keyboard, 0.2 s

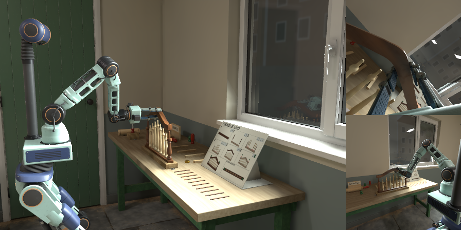R -97 288 1995, 92 1 38, 16 -92 -37, 36. Base. Camera 592, 0 15 99, 100 0 0

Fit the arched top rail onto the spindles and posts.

> d1 f1 x36
